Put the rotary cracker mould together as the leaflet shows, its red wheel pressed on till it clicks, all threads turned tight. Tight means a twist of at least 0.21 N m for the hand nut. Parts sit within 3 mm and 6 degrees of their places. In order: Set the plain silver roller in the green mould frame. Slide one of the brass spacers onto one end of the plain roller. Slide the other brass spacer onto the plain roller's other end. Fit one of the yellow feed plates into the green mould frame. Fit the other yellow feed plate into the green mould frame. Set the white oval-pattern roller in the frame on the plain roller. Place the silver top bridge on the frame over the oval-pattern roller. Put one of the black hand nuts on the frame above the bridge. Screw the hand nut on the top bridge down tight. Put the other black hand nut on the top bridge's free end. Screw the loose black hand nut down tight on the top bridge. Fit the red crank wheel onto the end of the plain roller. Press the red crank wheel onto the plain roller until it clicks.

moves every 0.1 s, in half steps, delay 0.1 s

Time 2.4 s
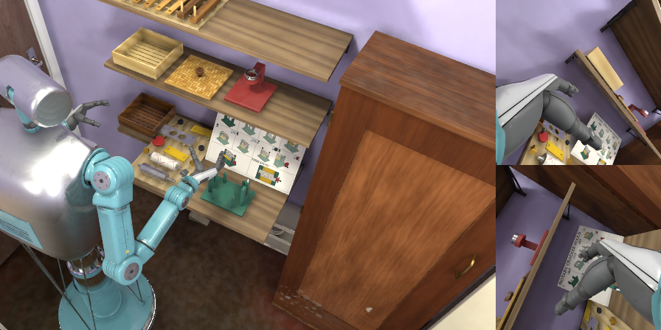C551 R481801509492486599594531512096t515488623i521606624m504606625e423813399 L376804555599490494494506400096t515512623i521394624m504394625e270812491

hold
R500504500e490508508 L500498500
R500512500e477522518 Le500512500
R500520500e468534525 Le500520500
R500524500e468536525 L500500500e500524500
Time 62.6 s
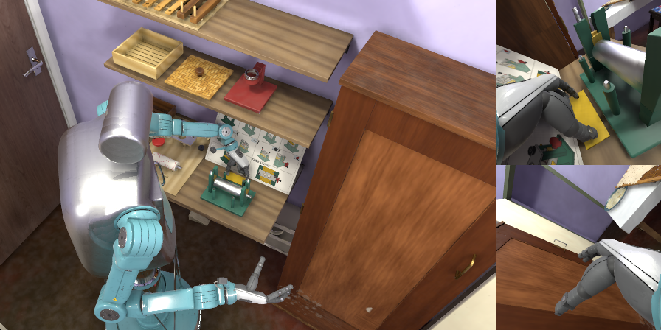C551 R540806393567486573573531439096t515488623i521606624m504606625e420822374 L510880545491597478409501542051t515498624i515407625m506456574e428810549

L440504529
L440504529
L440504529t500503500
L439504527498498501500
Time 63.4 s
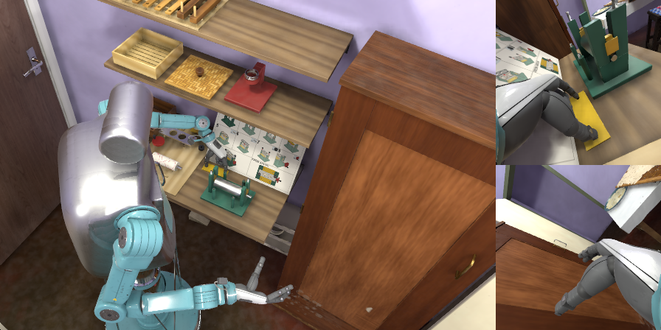C551 R540806394567486573573531439096t515488623i521606624m504606625e420822374 L486880555493597475405501530052t515499625i515408625m506456574e405809555

L484504495496464501500t501486500i501515500
L487504494494464502500t500489500i500511500m500500497
L489504491494464502500t500495500i500504500m500500497
L489502491496464499500t500498500i500502499m500500497
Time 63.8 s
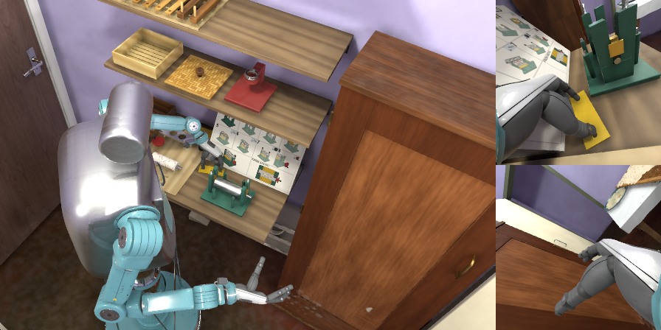C551 R540806394567486573573531439096t515488623i521606624m504606625e420822374 L484880554498596471400500508040t515492625i515416626m506456571e396809554

L489502491496464499500t500500499i500500499m500500497
L489502491496464499500t500501500i500499499m500500497
L488502489495466497500t500502500i500498499m500500499
L489502491495466497500t500504500i500496500m500500501
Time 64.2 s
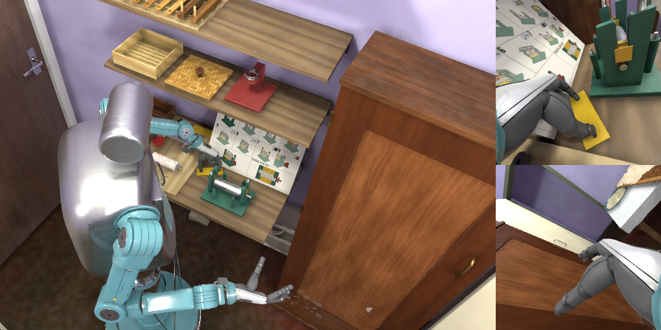C551 R540806394567486573573531439096t515488623i521606624m504606625e420822374 L482880552506595469402500482041t515492625i515415625m506456567e388811550

L489504491495464497500t500504500i500495501m500500502
L491504492497464499500i500496501m500500503
L491502492497464499500
L492502494497464499500t500502500i500498500m500500502
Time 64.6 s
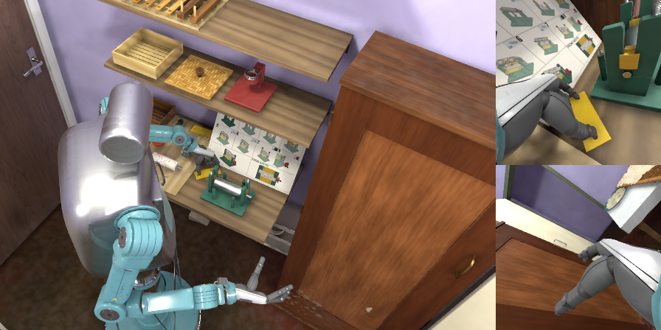C551 R540806393567486573573531439096t515488623i521606624m504606625e420822374 L480880550516593468411500455046t515495625i516411626m506456570e383816539

L492504496497464499500t500502500m500500502
L495504497497466497500
L497504497497466497500
L499502496499464498500
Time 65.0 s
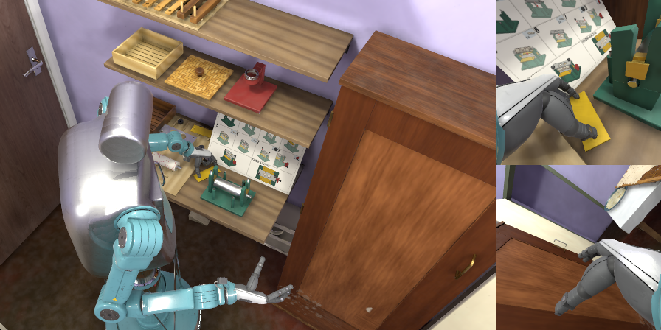C551 R540806393567486573573531439096t515488623i521606624m504606625e420822374 L479880550525592471423500436047t515496625i516411626m506456572e381821525

L499504496499464498500
L501504496499464498500
L503502495499464498500m500500501
L505502496499466498500
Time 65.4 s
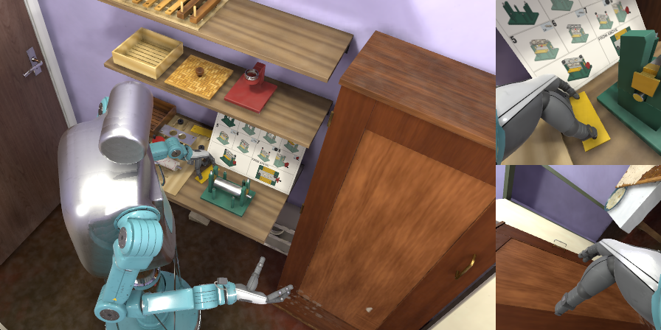C551 R540806393567486573573531439096t515488623i521606624m504606625e420822374 L479880550533592477442500419047t516496625i516411626m506456572e386825507

L506502498499466498500
L506504498500468500500e538504437
L506502498500474500500e524502464
L504502501500482500500e510500486
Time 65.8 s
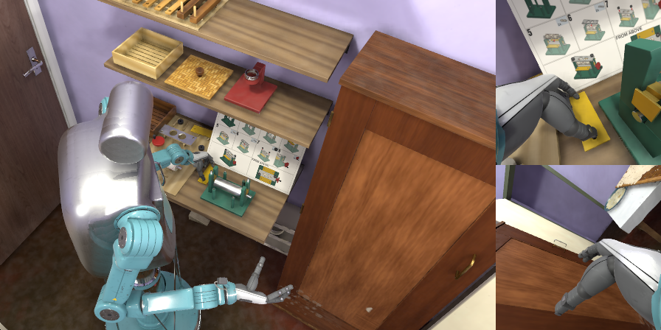C551 R540806393567486573573531439096t515488623i521606624m504606625e420822374 L480880549538591485463500407048t516496625i516411626m506456573e392826495

L503502501
hold
hold
L500478500503506501500t500495500i500506498e486500520
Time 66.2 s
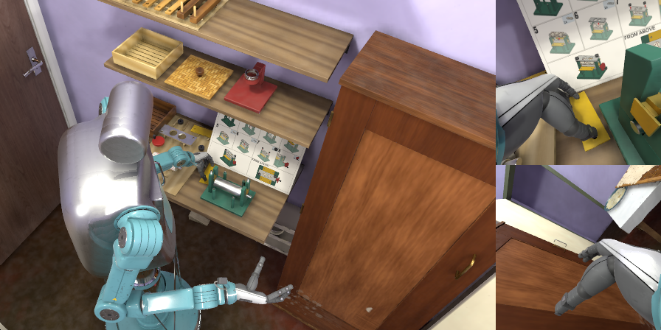C551 R540806394567486573573531439096t515488623i521606624m504606625e420822374 L481880550539591487468500405048t516496625i516411626m506456573e393826494

L501458502505512503500t500488500i500513498m500500498e468498543
L501460502507522502500t500481499i501519497m500500497e459494567
L502476499508530504500t500483499i501515498m500500497e462490574
L502488499508528504500t499509497i499493492m500500503
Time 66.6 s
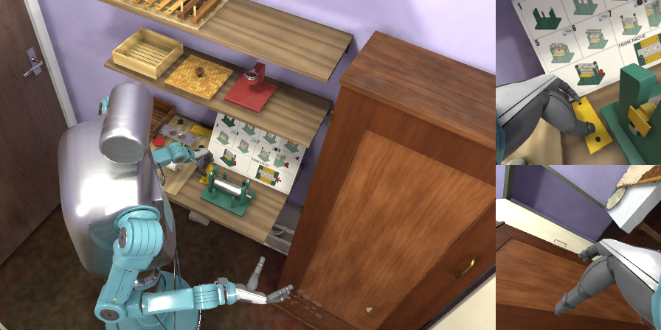C551 R540806394567486573573531439096t515488623i521606624m504606625e420822374 L481874550536592486457503410026t516482625i516426623m506456570e385825506

L502496499503516501500t500510491
Lt500505484i499490493
L500500500i500499492
L500500500i501503493
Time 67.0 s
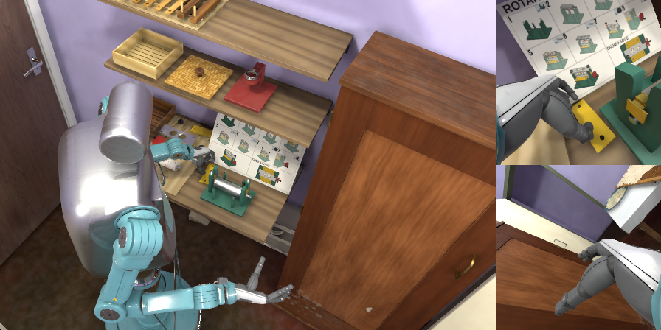C551 R540806393567486573573531439096t515488623i521606624m504606625e420822374 L481873549533593485448504414033t516485610i515419613m506456574e384824510

L503498501500502500500t499498500i500505498
L510486505505514503500t500501499i500501498
L518474511508526504500t500501499
L525468517508532504500
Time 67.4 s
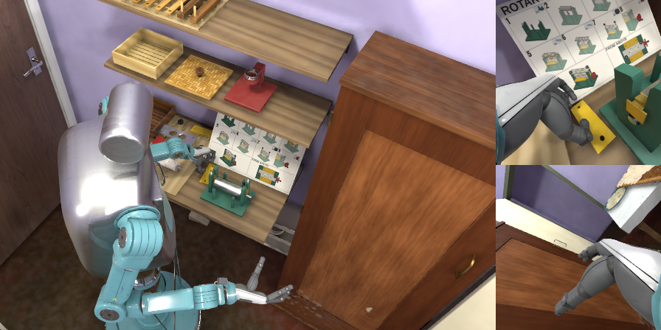C551 R540806393567486573573531439096t515488623i521606624m504606625e420822374 L482871550531594485443506418030t515485609i516422609m506456574e384824516

L527466516508534504500i500499500
L527464518510534503500
L527466516510534503500
L529468516510534503500
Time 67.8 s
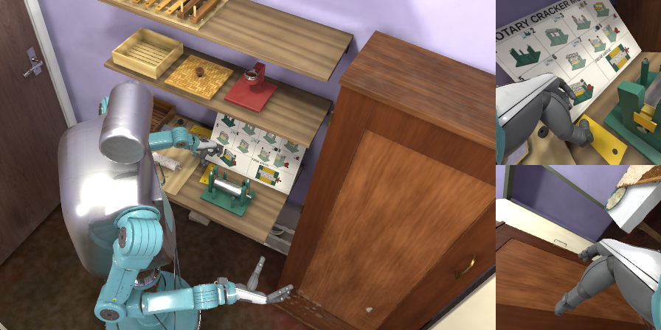C551 R540806394567486573573531439096t515488623i521606624m504606625e420822374 L488864554525596484425509435032t516485608i516421609m506456574e386819533

L529468518508534504500
L530468519508536504500
L530470519510536505500
L532472519510534505500
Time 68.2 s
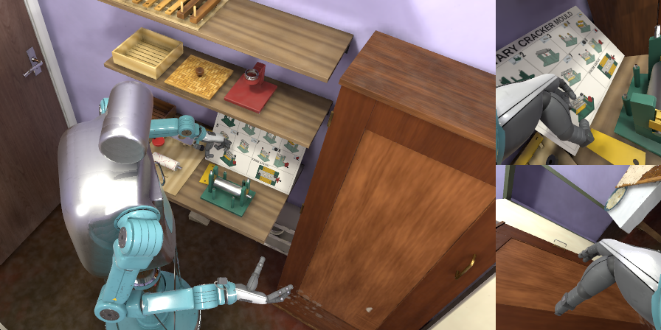C551 R540806394567486573573531439096t515488623i521606624m504606625e420822374 L493857557518597485410510457032t516485608i516421609m506456574e391812549

L529476518510534503500
L515492512510534503500
L499508504508534504500
L480516492508534504500
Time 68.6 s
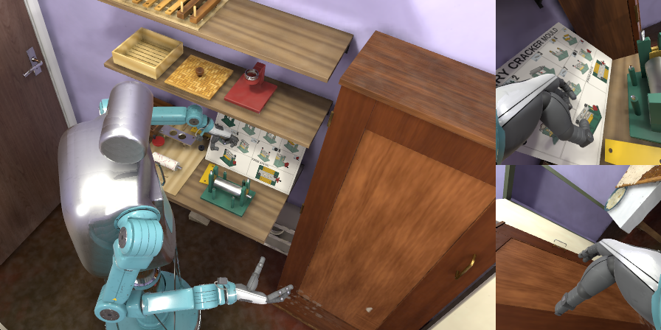C551 R540806394567486573573531439096t515488623i521606624m504606625e420822374 L498854560511599489402509482032t516485608i516421609m506456574e396805559

L469516483510534503500
L465516478510536503500
L463512477508536504500
L463508477508534504500
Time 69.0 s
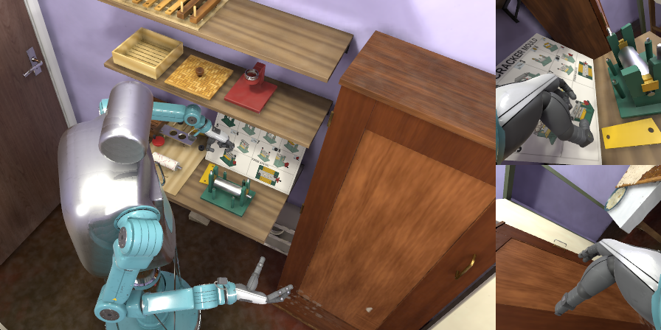C551 R540806393567486573573531439096t515488623i521606624m504606625e420822374 L491857557506600493401507508032t516485608i516421609m506456574e393799563

L462506475510532505500
L467504477508530504500
L473502482505524503500
L487500492503514501500
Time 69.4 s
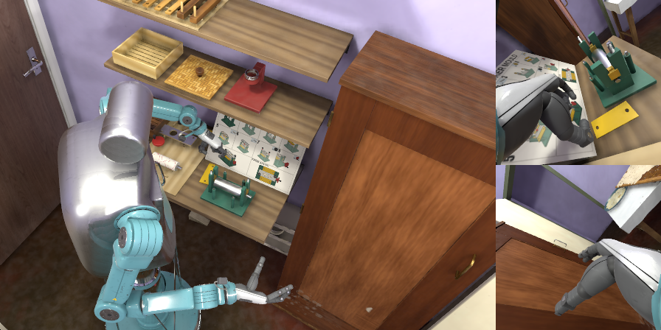C551 R540806393567486573573531439096t515488623i521606624m504606625e420822374 L484859552503600498405503530032t516485608i516421609m506456574e390794566

hold
L500500500
hold
hold
L500506500
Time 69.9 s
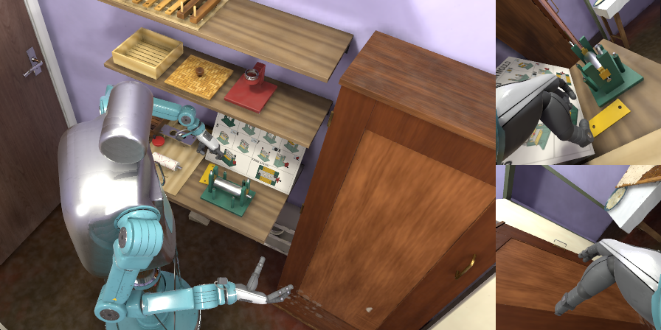C551 R540806394567486573573531439096t515488623i521606624m504606625e420822374 L482858552502600499406503534032t516485608i516421609m506456574e390793566

L503534501501500502500
L503566501
L503582501501500504500
L503582501
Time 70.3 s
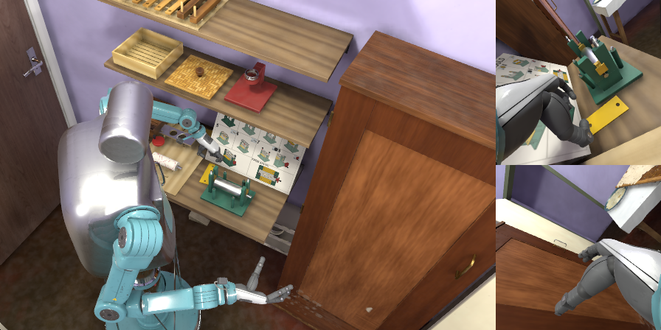C551 R540806394567486573573531439096t515488623i521606624m504606625e420822374 L483868552501600499406501534032t516485608i516421609m506456574e393799563

L503570501
L500560500
L500546500501500502500
L500534500
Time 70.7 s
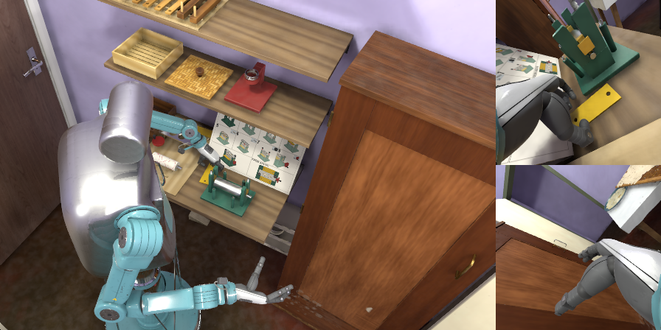C551 R540806394567486573573531439096t515488623i521606624m504606625e420822374 L483883552499600499406500534032t516485608i516421609m506456574e397805558

L500518500
hold
hold
hold
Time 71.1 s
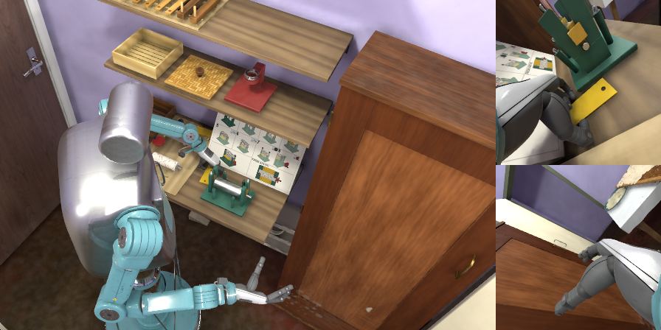C551 R540806393567486573573531439096t515488623i521606624m504606625e420822374 L483885552500600500406500534032t516485608i516421608m506456574e397806557

hold
L498502501t501495499i501505500
hold
L498500501
Lt500496499i500505499
Lt500499500i500501500
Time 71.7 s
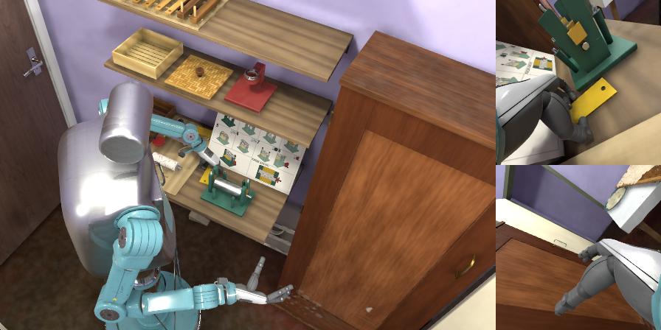C551 R540806394567486573573531439096t515488623i521606624m504606625e420822374 L483885552499600500406499534024t516481607i516426608m506456574e397806557

Li500502499m500500499
Lt500498499i500504498m500500497
hold
Lt500496499m500500497
Lm500500497
Lm500500497
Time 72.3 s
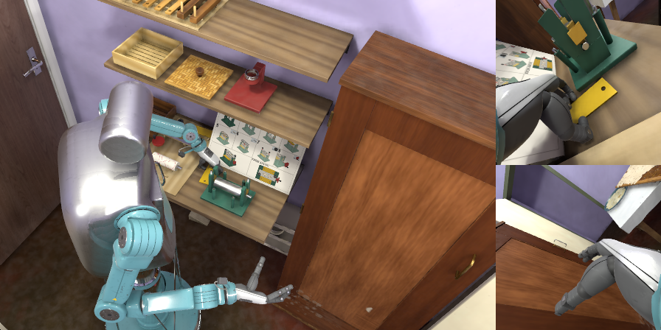C551 R540806394567486573573531439096t515488623i521606624m504606625e420822374 L483885552499600500406499534024t516481607i516427607m506456570e397806557

Lt500497499m500500497
hold
L500498500t501496499i501505499m500500497
L500492500t500493498i501507498m500499498
L500484500i501508498
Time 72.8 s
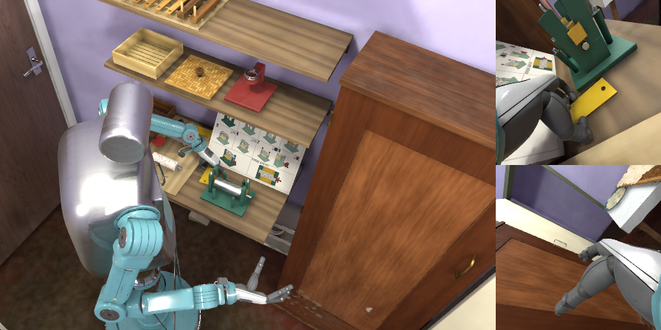C551 R540806394567486573573531439096t515488623i521606624m504606625e420822374 L483885552499600500406499534024t517481607i517427607m506456566e397806558

L500478500t500492498
L501472502500498500500t500491498i501509498
L503454514500482500500i502510497m500500499
L504438524499466503500t501490497
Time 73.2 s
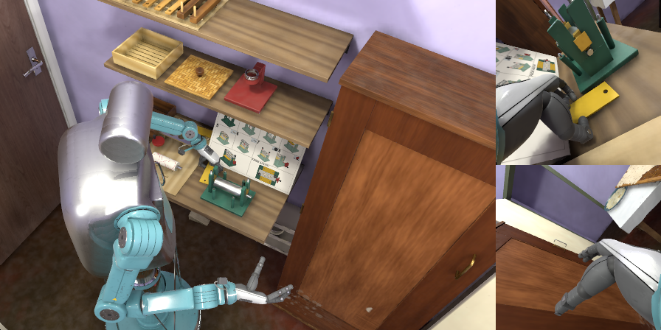C551 R540806394567486573573531439096t515488623i521606624m504606625e420822374 L483879553499600500405499532025t516481607i516427608m506455565e395803560

L509440527499460504500t501488497i502512496
L513454521499462504500
L511474513499476503500t501488496m500500499
hold
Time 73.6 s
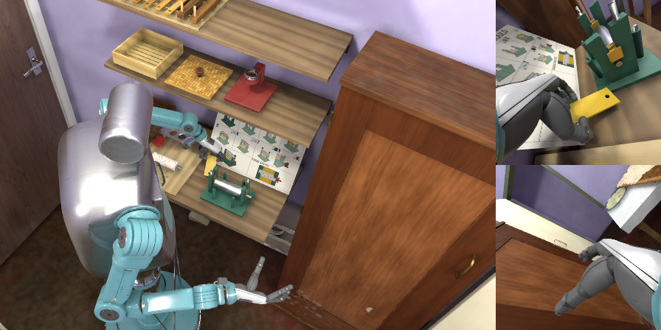C551 R540806393567486573573531439096t515488623i521606624m504606625e420822374 L485868558497600499400497505024t516481607i517427608m506455564e393802560

hold
hold
hold
L491490503500488500500
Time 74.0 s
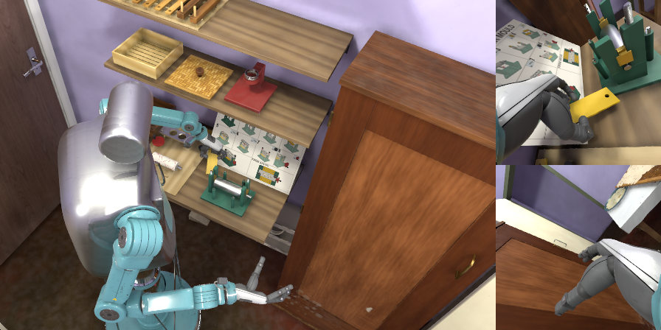C551 R540806394567486573573531439096t515488623i521606624m504606625e420822374 L485868558497600498400497505024t517480607i517427608m506455563e393802560

L482478508499476503500
L484474508499470503500
L494476506499468503500
L501480504499466504500
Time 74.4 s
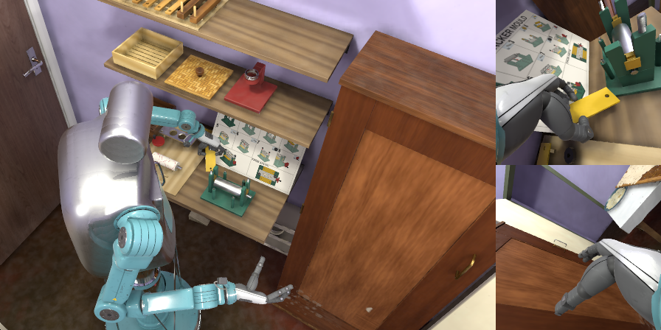C551 R540806394567486573573531439096t515488623i521606624m504606625e420822374 L482863559496600497401495485024t517480607i517427608m506455563e389803558

L507482502499466504500
L513484500499466503500
L516486499499468503500
L520488497499468504500
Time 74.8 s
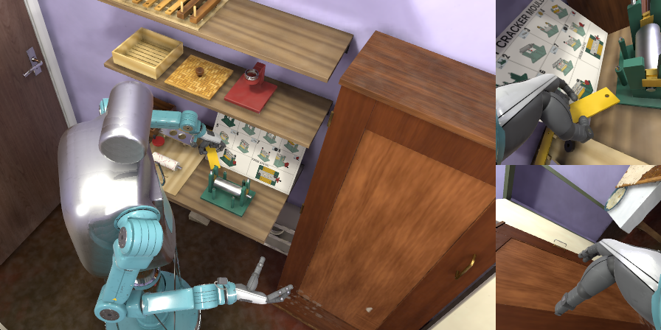C551 R540806394567486573573531439096t515488623i521606624m504606625e420822374 L484860559494600494408493461024t517480607i517427608m506455563e392808554

L521486495499468504500
L525488492497468503500
L527488491497468503500
L528490490499466504500
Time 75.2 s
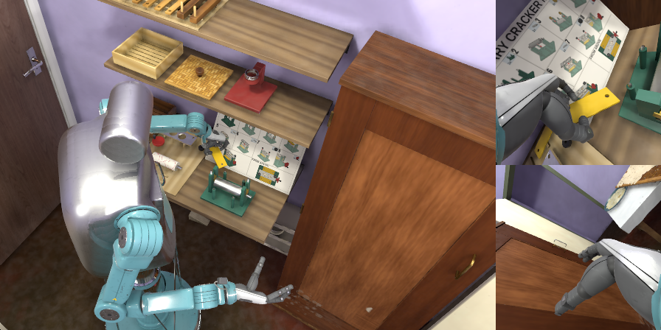C551 R540806394567486573573531439096t515488623i521606624m504606625e420822374 L489857558494599491420489441024t517480607i517427608m506455563e400814549

L528490490499466504500
L532490487499468504500
L533490487499468504500
L536490481499468503500
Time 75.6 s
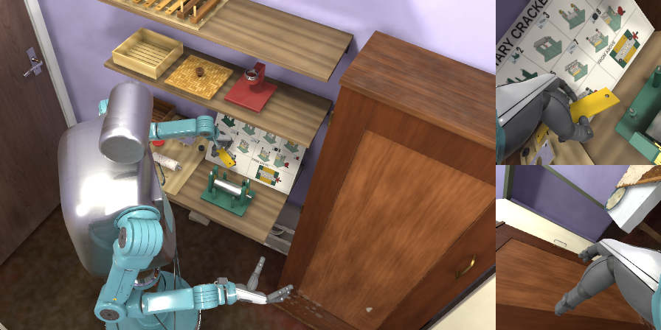C551 R540806394567486573573531439096t515488623i521606624m504606625e420822374 L496855555493599489437487423024t517480607i517427608m506455563e412818543

L538488476499468503500
L543484466499472503500
L548482454499478503500
L540482438501488502500
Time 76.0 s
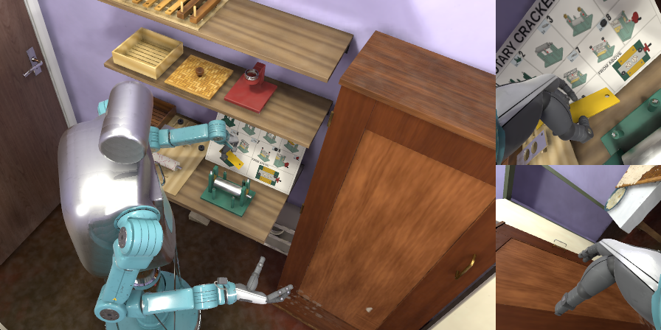C551 R540806394567486573573531439096t515488623i521606624m504606625e420822374 L505852548494599486455485412024t517480607i517427608m506455563e426820535

L528480427
L507480428
L491484437
L490492463t499488496i502513495m500499499
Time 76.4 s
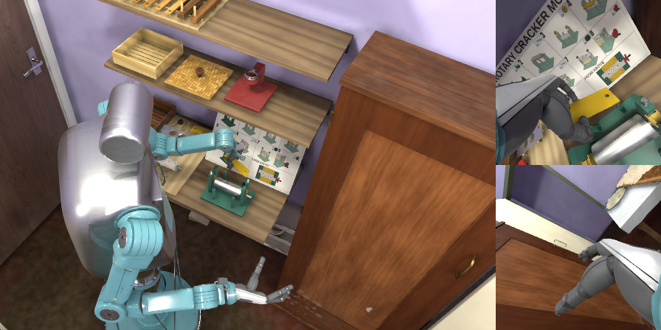C551 R540806393567486573573531439096t515488623i521606624m504606625e420822374 L507848533494599487456485411024t517480607i517427608m506455563e431821528

L496498487
hold
hold
hold
L498510501496498489500
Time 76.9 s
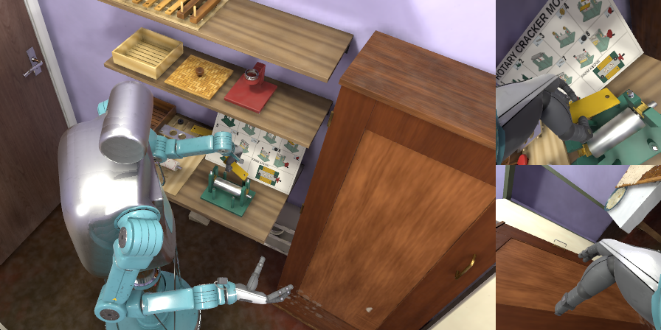C551 R540806394567486573573531439096t515488623i521606624m504606625e420822374 L507848532494599486456485411025t516480607i517427608m506454563e431821527

L494520502490498478500
L492524503488496472500
L492524503490496472500
L494524500491498473500
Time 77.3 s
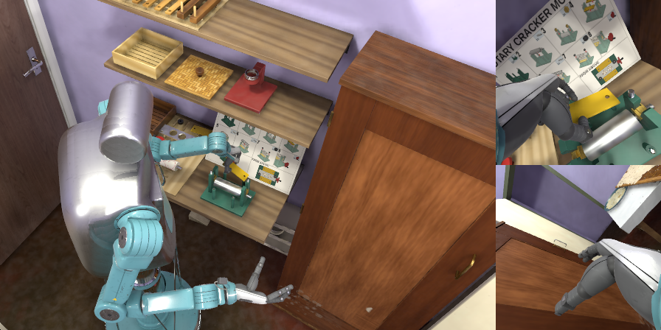C551 R540806394567486573573531439096t515488623i521606624m504606625e420822374 L507852532509598480456486411025t516480607i517427608m506454563e420824526

L494524500491498473500
L494522500490496476500
L494520500490498478500e451502500
L496518501494498481500e460500501
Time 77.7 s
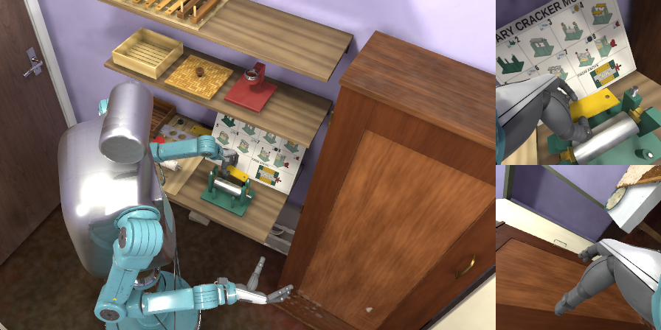C551 R540806394567486573573531439096t515488623i521606624m504606625e420822374 L506856532527593474455488411025t516480607i517427608m506454563e409826525

L496514501495498485500
L498508501497498491500
hold
hold
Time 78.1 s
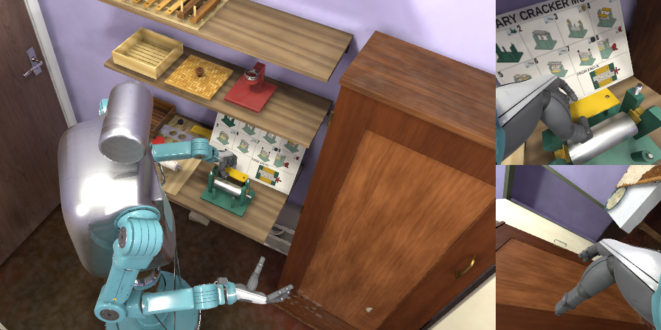C551 R540806394567486573573531439096t515488623i521606624m504606625e420822374 L506858532536589472455490411025t516480607i517427608m506454563e405826525

hold
hold
L500502500501500502500
L502506499499498504500
L502510499499494504500
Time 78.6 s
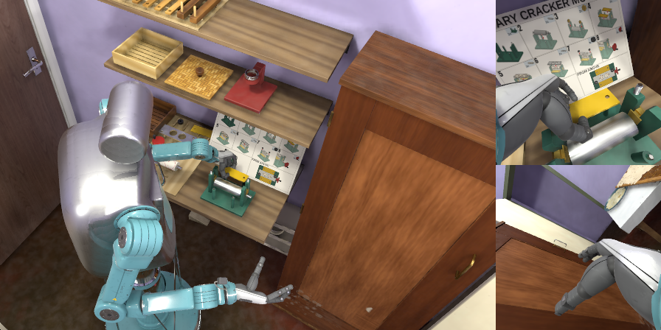C551 R540806394567486573573531439096t515488623i521606624m504606625e420822374 L506859532534590472456489411025t516480607i517427608m506454563e406826524

L502510499499494504500
L500510500
L500510500
L500510500
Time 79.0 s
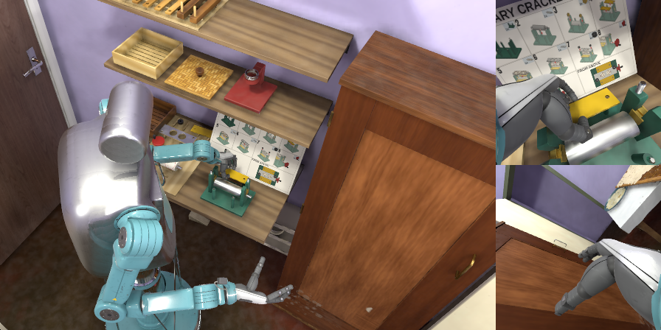C551 R540806394567486573573531439096t515488623i521606624m504606625e420822374 L506861532533590472458488410025t516480607i517427608m506454563e407826523

L500510500
L500508500
hold
L500502500
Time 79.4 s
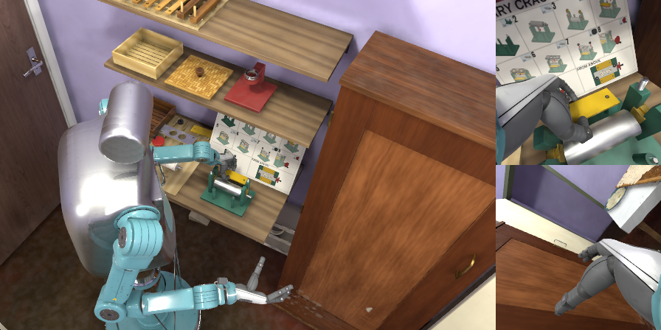C551 R540806394567486573573531439096t515488623i521606624m504606625e420822374 L506863532533590473458488410025t516480607i517427608m506454563e406826523

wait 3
Lt500493498i501507497
Lt500499500i500501500
Lt500501500i500499500
Lt500502500i500498500
Lt499503500i500497500
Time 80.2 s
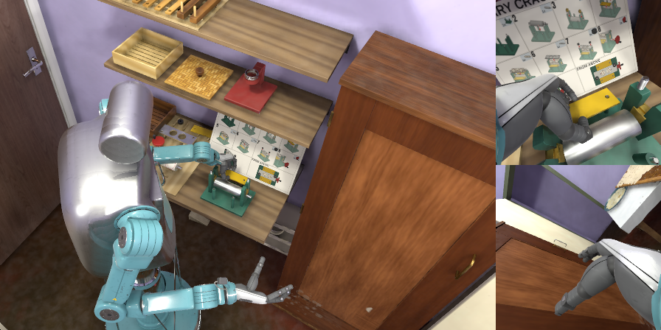C551 R540806394567486573573531439096t515488623i521606624m504606625e420822374 L506863532533590472458488410026t516481607i517426608m506454563e406826523

Lt499505502i499494501m500501504
Lt500504501i499496500m500502507
Lm500502507
L494484502502500499500m500501507
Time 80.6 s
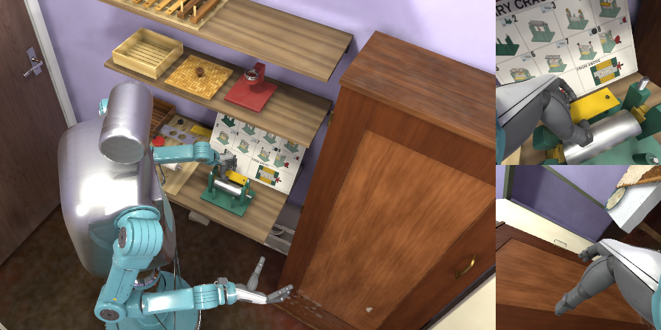C551 R540806394567486573573531439096t515488623i521606624m504606625e420822374 L506863532533590472458488410032t516486608i516421609m506456569e406826523

L483448506507500496500m500500505
L468424517515498493500t500499500
L453420535521496489500
L445430555527494487500m500500501e439484531
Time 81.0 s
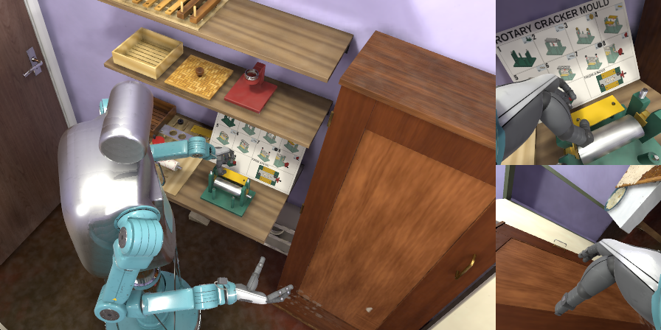C551 R540806393567486573573531439096t515488623i521606624m504606625e420822374 L500850536539590482459499409032t516485608i516421609m506457574e400825525

L442444572530494488500
L443458582530494490500
L446472590532492494500
L450484595529492499500e447470531
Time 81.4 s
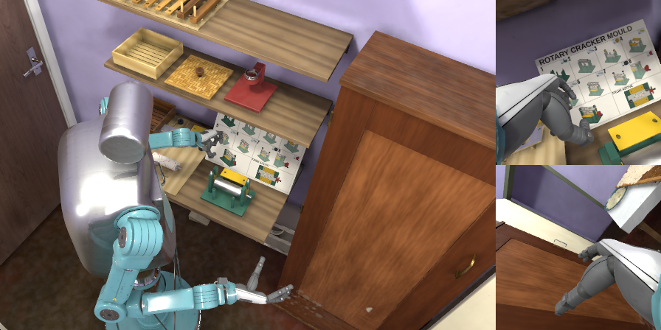C551 R540806394567486573573531439096t515488623i521606624m504606625e420822374 L487840556546589506465524409031t516485608i516421609m506457574e386820532

L456496599527490506500e459470535
L461506602523490511500e474472536
L464516601518490515500e485474537
L469526601513492519500
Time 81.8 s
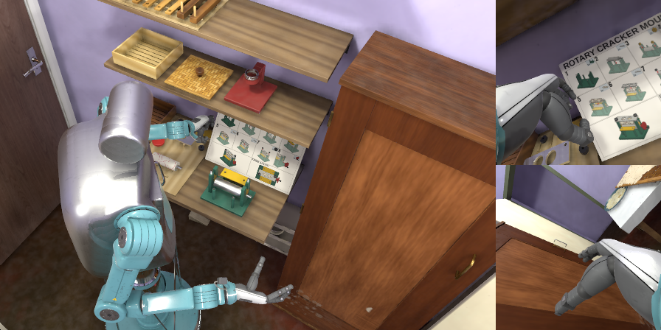C551 R540806394567486573573531439096t515488623i521606624m504606625e420822374 L479841576539590521468535412031t516485608i516421609m506457574e380814539

L475536601510492522500
L483546599505492526500
L489558592501494527500e538486542
L496564582500494525500e544490536
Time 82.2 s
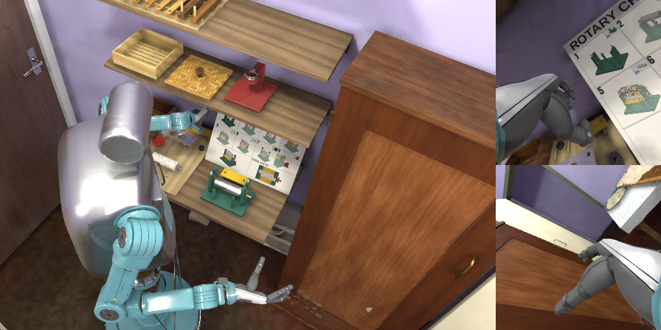C551 R540806394567486573573531439096t515488623i521606624m504606625e420822374 L475851596521594526467532411031t516485608i516421609m506457574e384810548

L503564564499496522500
L506550542499498515500
L505526520
hold
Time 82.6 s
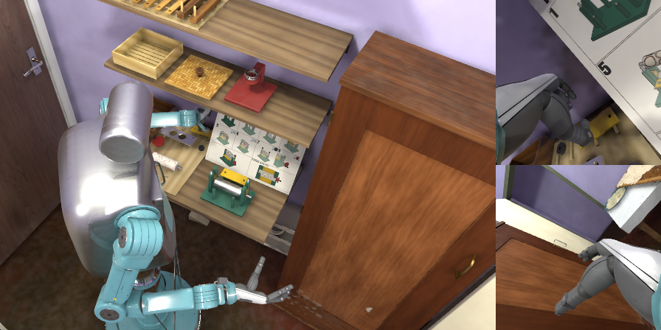C551 R540806394567486573573531439096t515488623i521606624m504606625e420822374 L475861606509596526465528411031t516485608i516421609m506457574e392810551

hold
hold
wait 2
Lt500502503i500498505m500500503
Lt502508511i500490513m499496520
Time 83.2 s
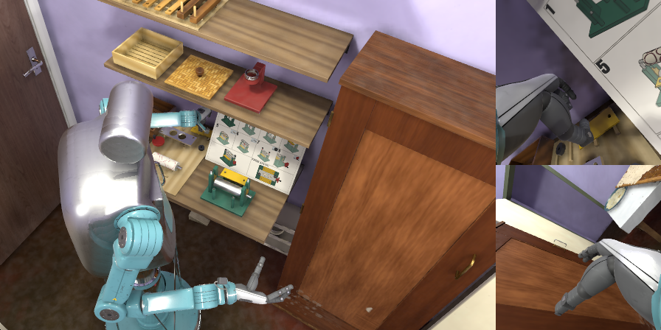C551 R540806394567486573573531439096t515488623i521606624m504606625e420822374 L475861606510596526465528411031t516485608i516421609m506457574e392810551

Lt501517515i503480515m498474542
Lt498522511i504479509m498451544
Lt500517505i505489504m499443529
Lt500511500i503495500m500466509
